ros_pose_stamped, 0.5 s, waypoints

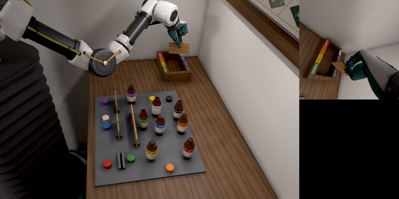R 591 -484 185, 18 -35 -92, 92 40 2, 0, tips 16 39 123, 24 52 125, 6 51 125, -10 43 56, -22 41 51. Base. Camera -330 -868 735, 64 37 -67, 52 -85 3
pose: {position: {x: 0.5910, y: -0.4836, z: 0.1850}, orientation: {x: 0.539, y: 0.818, z: -0.099, w: 0.174}}
gripper: {position: 0.0000}
thumb: {thumb_x: 0.0156, thumb_y: 0.0391, thumb_z: 0.1231}
index: {index_x: 0.0237, index_y: 0.0516, index_z: 0.1251}
middle: {middle_x: 0.0063, middle_y: 0.0511, middle_z: 0.1250}
ring: {ring_x: -0.0098, ring_y: 0.0429, ring_z: 0.0561}
little: {little_x: -0.0221, little_y: 0.0415, little_z: 0.0505}
base: {forward: 0.0000, left: 0.0000, turn_left: 0.000}

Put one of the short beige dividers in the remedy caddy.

pose: {position: {x: 0.6003, y: -0.4750, z: 0.1159}, orientation: {x: 0.414, y: 0.886, z: -0.070, w: 0.197}}
thumb: {thumb_x: 0.0237, thumb_y: 0.0866, thumb_z: 0.0886}
index: {index_x: 0.0158, index_y: 0.0237, index_z: 0.1081}
middle: {middle_x: 0.0031, middle_y: 0.0244, middle_z: 0.1051}
ring: {ring_x: -0.0100, ring_y: 0.0423, ring_z: 0.0558}
little: {little_x: -0.0218, little_y: 0.0415, little_z: 0.0504}
base: {forward: -0.0001, left: 0.0000, turn_left: 0.000}
